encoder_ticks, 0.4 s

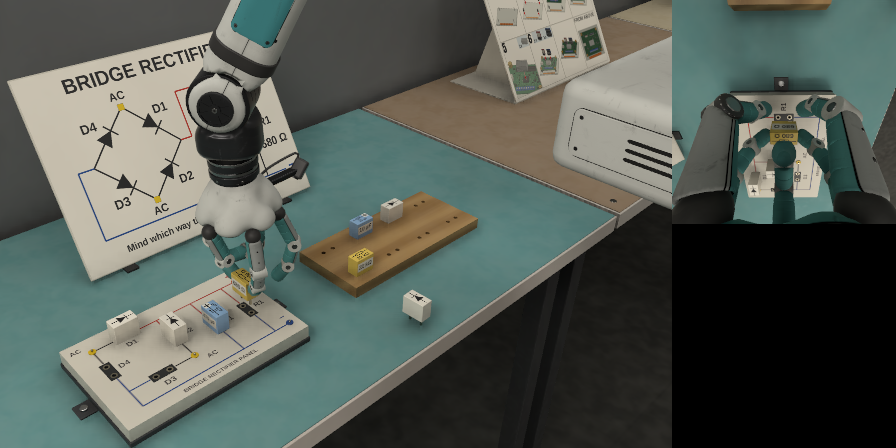R joints -35 60 92 -6 30 -86, 509 306 82, 0 -6 -100, -59 81 -5, 38, tips 0 -37 146, 35 -11 147, 13 19 148, 12 -17 93, -22 -8 148. Torso joints 863. Camera -124 735 632, 62 -58 -53, -67 -74 1
1645,2729,3096,1983,2390,1073,38,0,-37,146,35,-11,147,13,19,148,12,-17,93,-22,-8,148,863

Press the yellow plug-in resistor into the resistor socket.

1645,2742,3091,1990,2377,1065,24,0,-36,146,36,-11,147,3,11,142,12,-17,93,-11,0,142,863
